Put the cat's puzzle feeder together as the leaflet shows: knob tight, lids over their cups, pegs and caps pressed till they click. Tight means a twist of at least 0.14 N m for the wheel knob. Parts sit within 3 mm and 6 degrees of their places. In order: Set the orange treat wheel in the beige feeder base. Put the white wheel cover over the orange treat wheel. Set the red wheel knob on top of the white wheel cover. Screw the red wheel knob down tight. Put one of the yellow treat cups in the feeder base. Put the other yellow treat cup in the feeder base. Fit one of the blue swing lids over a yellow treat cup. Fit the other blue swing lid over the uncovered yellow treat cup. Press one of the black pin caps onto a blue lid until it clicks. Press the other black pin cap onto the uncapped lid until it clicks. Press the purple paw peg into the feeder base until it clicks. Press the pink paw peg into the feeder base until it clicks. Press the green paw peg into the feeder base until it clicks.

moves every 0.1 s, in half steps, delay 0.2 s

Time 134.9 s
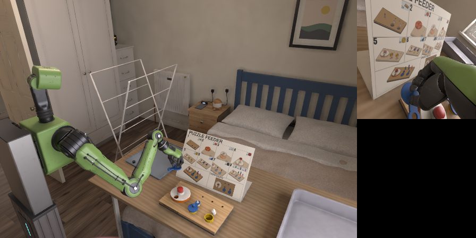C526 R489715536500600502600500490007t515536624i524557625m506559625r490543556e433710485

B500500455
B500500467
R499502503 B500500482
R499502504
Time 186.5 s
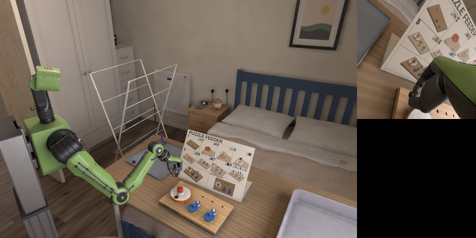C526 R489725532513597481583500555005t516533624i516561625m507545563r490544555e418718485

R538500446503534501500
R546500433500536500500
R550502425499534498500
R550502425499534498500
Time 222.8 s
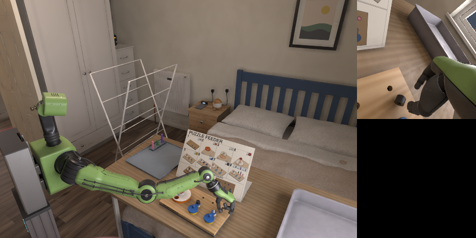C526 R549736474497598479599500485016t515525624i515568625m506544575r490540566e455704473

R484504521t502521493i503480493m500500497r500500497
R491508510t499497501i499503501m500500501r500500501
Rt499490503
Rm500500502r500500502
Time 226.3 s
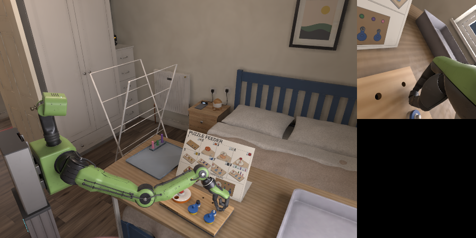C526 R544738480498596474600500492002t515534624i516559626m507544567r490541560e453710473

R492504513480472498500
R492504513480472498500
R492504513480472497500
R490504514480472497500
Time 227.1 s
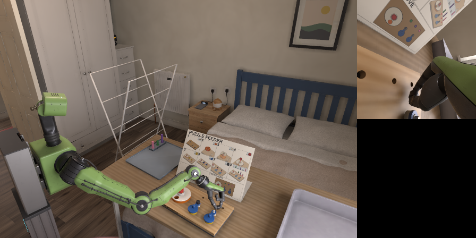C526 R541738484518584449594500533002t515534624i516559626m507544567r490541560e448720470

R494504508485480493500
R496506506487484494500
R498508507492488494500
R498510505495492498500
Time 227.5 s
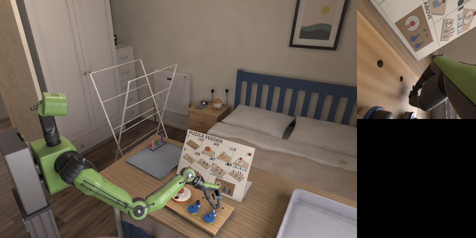C526 R540739486533575443587500550002t515534624i516559626m507544567r490541560e444724466

R499508504
hold
hold
hold
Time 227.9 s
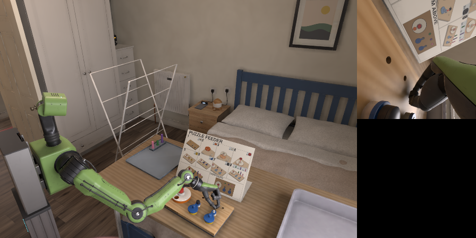C526 R540740486538572442583500555002t515534624i516559626m507544567r490541560e442726464

R499502503
Rt500505499i501495499r500501499
Rt500502500i500498500r500500499
Rt500499500i500501500r500499500
Rt500498500i499502500r500499501
Rt500497499i499503499
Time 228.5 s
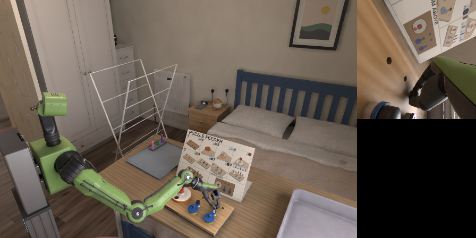C526 R540740486538572442583500555003t515534625i516560626m507544567r490541559e442726464

Rt500496500i499504500
Rt500491500i499509500m500500502r500500503
Rt500493500i500508500r500500504
Rm500500502r500500505
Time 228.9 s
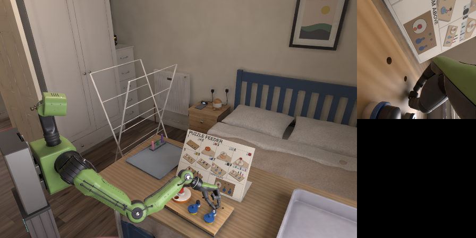C526 R540740486538572442583500555008t515530624i515563626m507544567r490541560e442726464

Rm500500502
Rm500500502
Rm500500502
Rm500500502r500500501
R501500502503504501500m500500502
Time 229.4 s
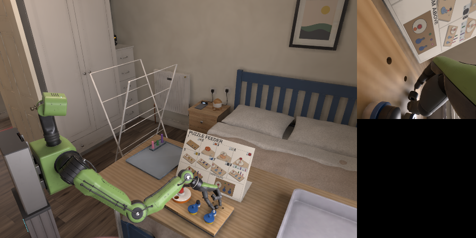C526 R540740486538572442583500555018t515524624i515570626m507544570r490541565e442726464

R501498502505508502500i500499500m500500502
R503494501510512505500m500500502
R502490499513518508500
R501492497518524509500m499500501
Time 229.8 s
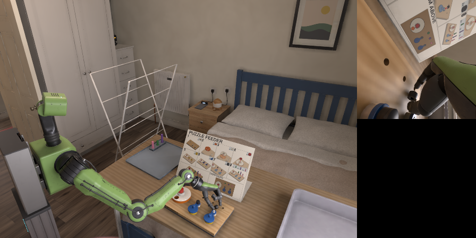C526 R540739486535574443585500552018t515524624i515570626m507544573r490541566e443726465

R504494499520526508500
R504496499522528507500m500500501
R503498497522528507500
R503498497521528505500
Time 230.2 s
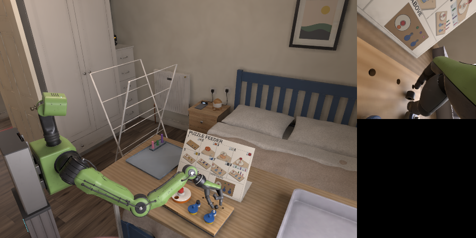C526 R540737486520584449593500536017t515524624i515570626m506543574r490541566e446722469

R503498497520528503500
R503498497520528503500
R501498496520528503500
R501500496520528502500
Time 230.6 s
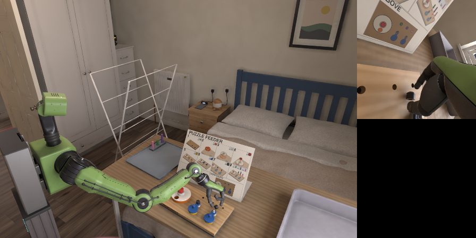C526 R540737486506592461599499515017t515524624i515570626m507543574r490541566e449717472

R501500496519528500500
R501500496518530498500
R501500496518530498500
R501500496518530496500
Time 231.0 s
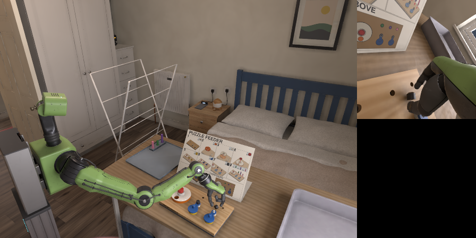C526 R540737486498597475600500493017t515524624i515570626m507543574r490541566e451714474

R498500494517530494500
R498500494517530494500
R499500496517530494500
R497500499517530494500
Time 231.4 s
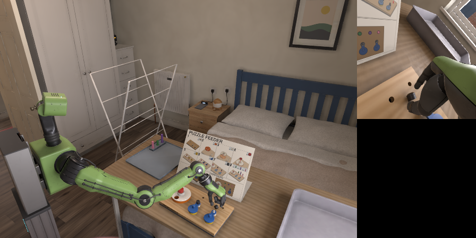C526 R540736485497599489595499470017t515524624i515570626m507543574r490541566e452713473

R497500497516530492500
R497500497516530490500
R497502497516528490500
R497502497515528488500
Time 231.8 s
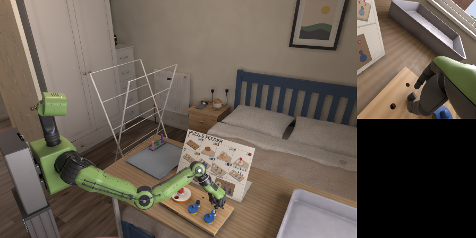C526 R540736485502600503586500448017t515524624i515570626m507543574r490541566e452713472

R497502497514528486500
R497502497514526486500
R497500497514524486500
R495502498511520488500
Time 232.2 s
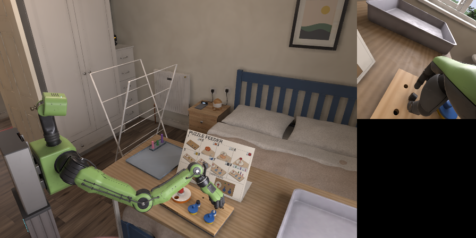C526 R540736485513598513573500431017t515524624i515570626m507543574r490541566e450715470

R496502499509514490500
R497502499507512491500
R497502499507512491500
hold
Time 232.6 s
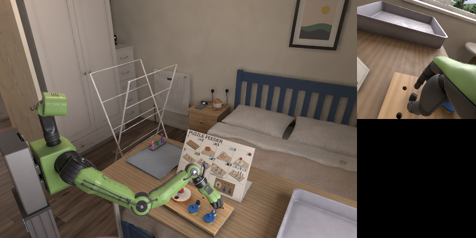C526 R540736485524595519562500422017t515524624i515570626m507543574r490541566e449718467

hold
hold
hold
R500510500501502497500
R498516501
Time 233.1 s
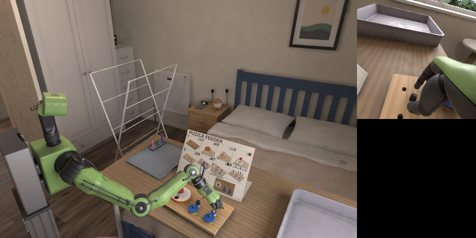C526 R539736485527594520559500419017t515524624i515570626m507543574r490541566e448719466

R498520501501502497500
R498518501
R498512501
hold
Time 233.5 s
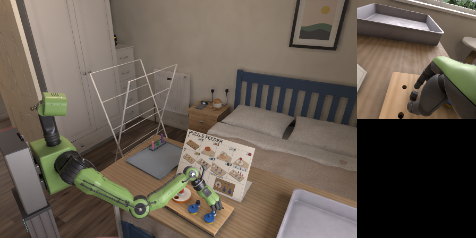C526 R539739485529593521558500418017t515524624i515570626m507543574r490541566e447720465

hold
Rt500504500i499495500
Rt501511500i500494500
Rt500510500i500494500
Rt500504500i501493500
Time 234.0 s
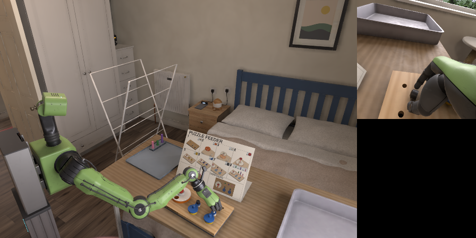C526 R539740485529593521558500418016t515525624i515569626m507543574r490541566e446721465

Ri500497499
Rt501503499i501494498m500500498r500500498
Rt501505498i501497498m500500497r500500497
Rt501507498i501495499m500500497
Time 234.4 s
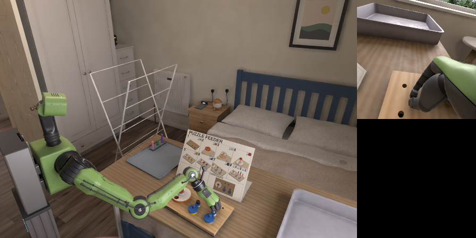C526 R539740485529593521558500418007t515531625i515563626m507543574r490541566e446721465

Rm500500497r500500497
Rt500505499m500500497
Rr500501498
hold
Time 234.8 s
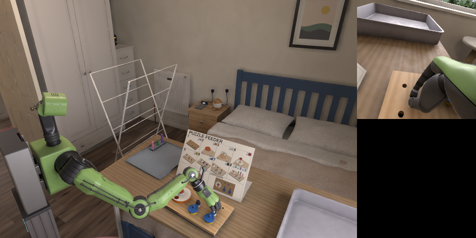C526 R539740485529593521558500418006t515532624i516563626m507544571r490541563e446721465

R500502500499498503500i500496499
R501502502496494506500t501504499
R503500503493488511500
R504500501490484514500
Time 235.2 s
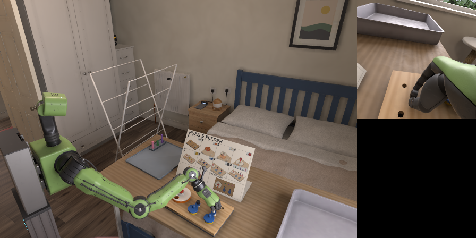C526 R539740485528594520558500419006t515532624i516562626m507544569r490542561e446721465

R504502501486478515500m500500501r500499501
R503502501485474516500
R503500503486474514500i500497499
R503502503486472514500
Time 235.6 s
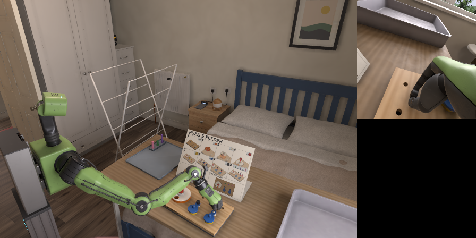C526 R539740485517597515568500426006t515531624i515562626m507544569r490541561e449718468

R503502503485470512500
R501502502484470510500
R501502502484472510500
R501502504484472510500
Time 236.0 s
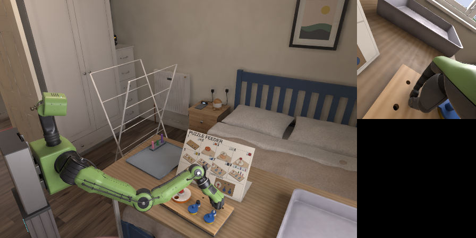C526 R540740485504600506582500443006t515532624i515563625m507544570r490541562e450715471

R502502506484470508500
R501502504483470506500
R501502504483470506500
R499504504482470504500
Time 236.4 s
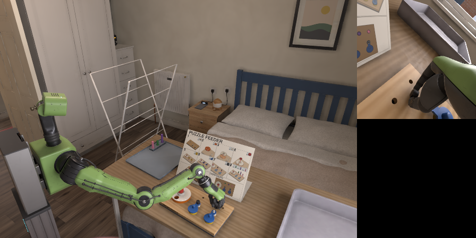C526 R540739485497600494593500462006t516532624i515563625m507544570r490541562e451714473

R499504504482472504500
R499504504482472504500
R499504504482470502500
R499504504481470500500
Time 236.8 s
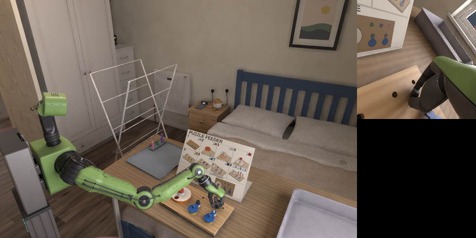C526 R540739486497598480599500484006t516532624i515563625m507544570r490541562e451714473

R499504503480472498500
R497504503480472498500
R497504503482474498500
R499504504485478499500
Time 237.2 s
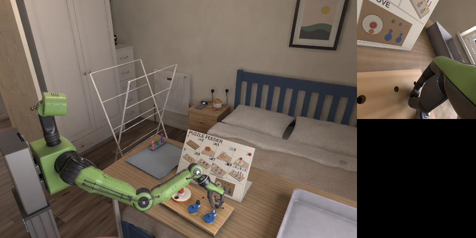C526 R540740486503594465600500507006t516532624i515563625m507544570r490541562e450717473

R499504503489484498500
R499504503493490498500
hold
hold
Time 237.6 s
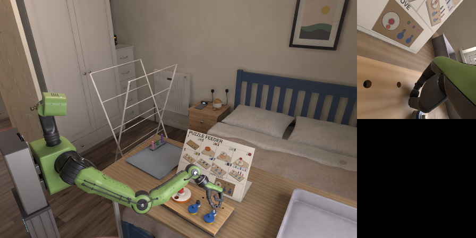C526 R540740486511589456597500524006t516532624i515563625m507544570r490541562e448719471

hold
hold
hold
R501504502
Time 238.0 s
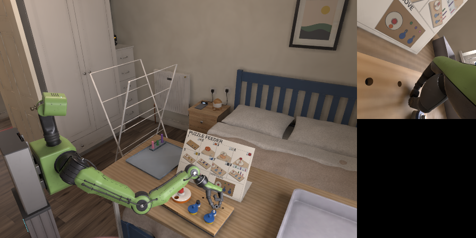C526 R540740486512588455597500525006t516532624i515563625m507544570r490541562e448720471

hold
hold
hold
R502504499503504501500
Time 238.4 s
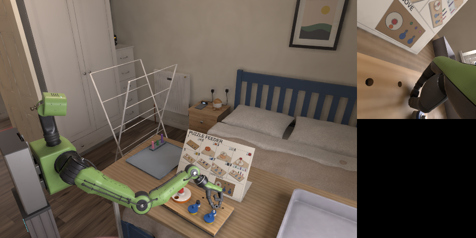C526 R539740486512588455597500525006t515532624i515563625m507544570r490541562e448720471

R502502499507508502500
R502502499511514502500
R501502497515520501500
R503502497518526502500
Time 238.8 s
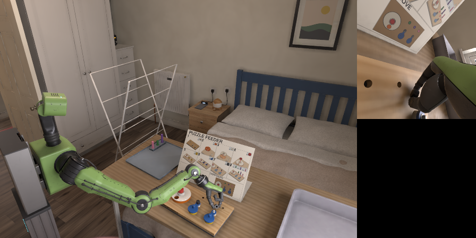C526 R540740486510589456598500522006t515532624i515563625m507544570r490541562e448719472

R503502497520530502500
R501504497522530501500
R501502496519530500500
R501502496518528498500
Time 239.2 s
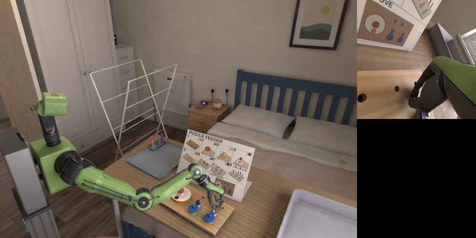C526 R540740486501595468600500504006t515532624i515563625m507544570r490541562e450716473

R501504496516526497500
R501504496512518498500
R499504498506512500500t500502500
R500504500t500501500i500499500
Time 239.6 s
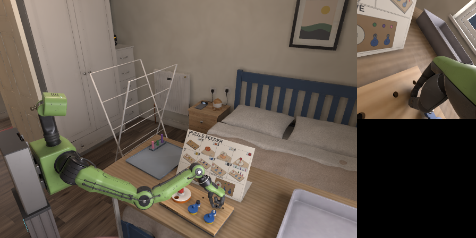C526 R540740486497598482598500482006t515532624i515563625m507544570r490541562e451714473

Rt500499500i500501500
Rt500498500i500502500
Ri500502500
R500502500
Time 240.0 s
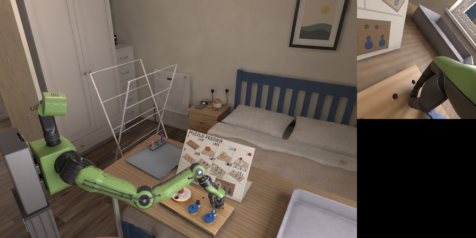C526 R540740486496599485597500477007t515531624i515563626m507544570r490541562e451714474

hold
hold
hold
R500490500i499502500
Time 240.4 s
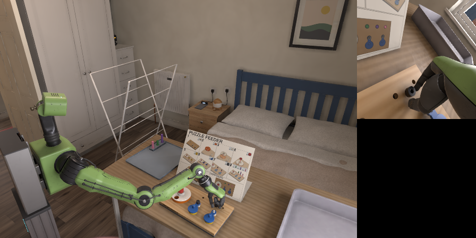C526 R540740486496599485597500477009t515530624i515564625m507544570r490541562e451714474

R501478502500498500500t500497500i499505500
R500472511497492499500t501495500m500500502r500500502
R498474520496486499500t500495500i500503500r500500503
R499480526492478501500m500500502r500500503
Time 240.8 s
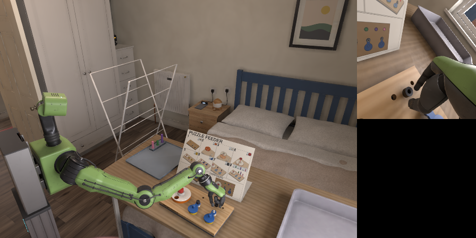C526 R540737486496599485597501477011t515529624i515566625m507544570r490541562e452713474

R498488530488472502500m499500502
R497492533488468502500r500500501
R498490535487468500500m500500502
R498490535487468498500
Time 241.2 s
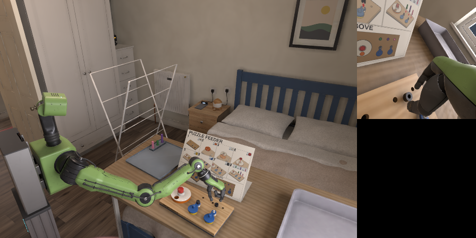C526 R540732491499598478600500493017t515524624i515569625m507544572r490541565e452712476

R498490537487468498500m500500501
R498492537487468498500
R498490535486470496500
R496490536485470495500
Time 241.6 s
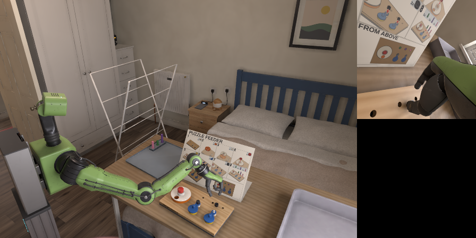C526 R539730498506595469598500518017t515524624i515570626m507543574r490541565e452713480

R495492534485470495500
R496494531487474494500
R497496527488478496500
R498496520490482497500
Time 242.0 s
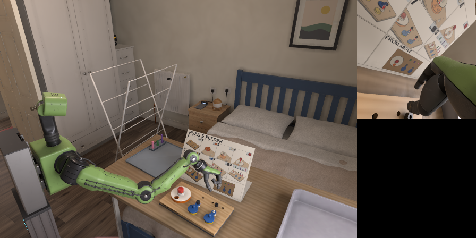C526 R539727506517590461592500540017t515524624i515570626m506543574r490541565e450715483

R500498511494490496500
R500500506
hold
R500502500500500500500
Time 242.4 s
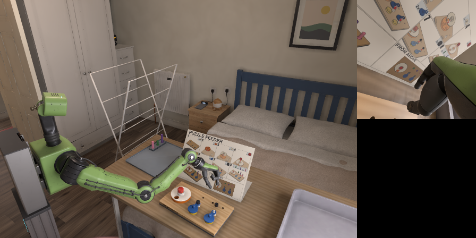C526 R539726510526587457585500552017t515524624i515570626m506543574r490541565e450716485

hold
B500500499
R498502501 B500500488
B500500471
R501502496 B500500455
B500500449
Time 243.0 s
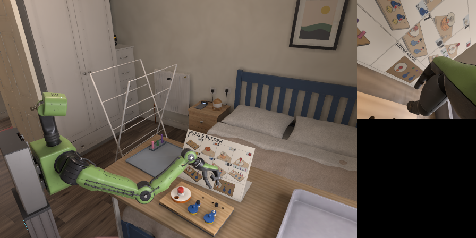C526 R539726508526587457586500551017t515524624i515570626m506543574r490541565e449716484

B500500453
B500500468
B500500487
R499502504
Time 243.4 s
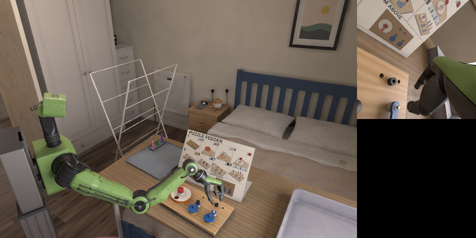C526 R538726478519587454592500538017t515524624i515570626m506543574r490541566e446716467

hold
hold
hold
hold
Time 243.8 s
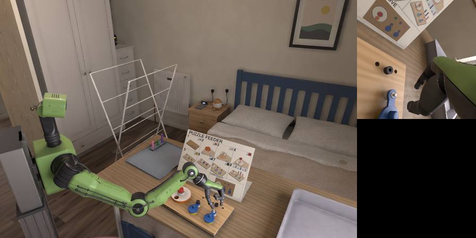C526 R538726474518587454593500536017t515524624i515570626m506543574r490541566e446716465

hold
R499504504497496499500
R501506508496492499500
R500510517493488498500
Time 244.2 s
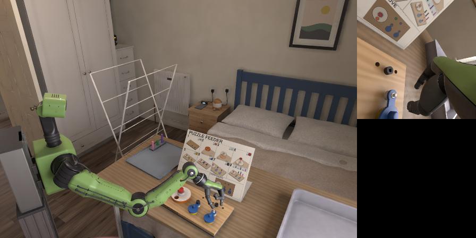C526 R538726474519586453593500537017t515524624i515570626m506543574r490541566e446716465

R501512525490482495500
R500514530487476492500
R501516532484474491500
R501518534484474491500
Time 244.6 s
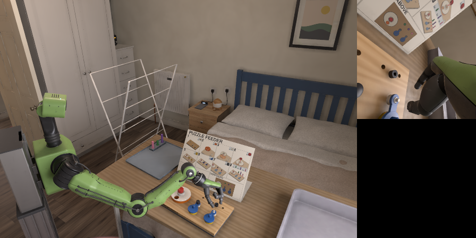C526 R538727478527583450588500547017t515524624i515570626m506543574r490541566e444719466

R501518532485474488500
R499516528485476486500
R497514522485476486500
R498514518485480486500
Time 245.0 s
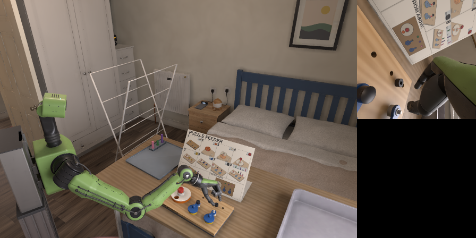C526 R539730485543573448577500564017t515524624i515570626m506543574r490541566e441724467

R499514515487484488500
R502514516494490494500
R502516516500496500500
R502512512
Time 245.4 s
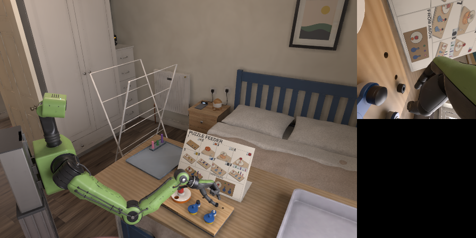C526 R539732488557563448567500574017t515524624i515570626m506543574r490541566e437730466

hold
hold
hold
R499508503
R499516503
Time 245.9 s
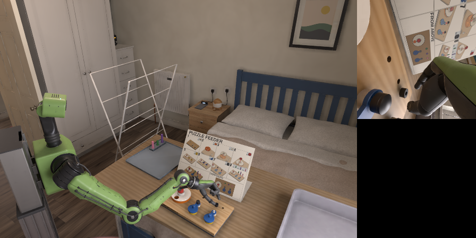C526 R539734490557564449566500575017t515524624i515570626m506543574r490541566e436730467

R500522500499498498500
R500526500
R498524501497498499500
R499518503
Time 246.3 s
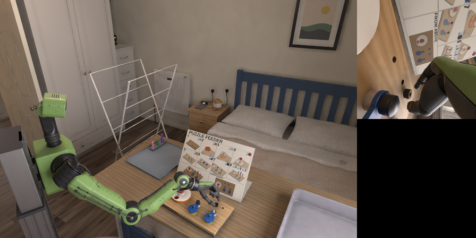C526 R539737490558563449566500575017t515524624i515570626m506543574r490541566e435731467

hold
R501506502500500500500
Rt500504500i500495500
Rt500506500i500493500
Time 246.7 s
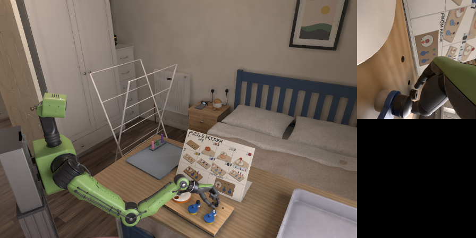C526 R539740490559563449565500576017t515524624i515570626m506543574r490541566e434733466

Rt501506499i501494499m500500499r500500499
Rt500502500i500496500m500500501r500500501
Rt500503500i501495500m500500501
Ri500496500
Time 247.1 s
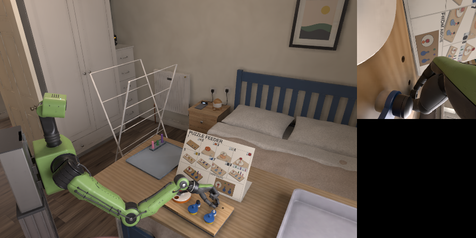C526 R539740490559563449565500576008t515530624i516563625m506543574r490541565e434733466

R499502503t500499500i500499500
Rt500504499i500495499m500500499r500500499
Rt501507498i501493498m500500497r500500497
hold
Rt500508498i501492498m500500497r500500497
